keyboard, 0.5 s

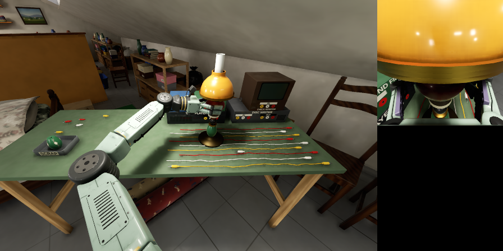R 131 313 616, 97 14 19, 20 0 -98, 93. Base. Camera 1311, 0 58 82, 100 0 0

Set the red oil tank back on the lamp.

> f2 z27
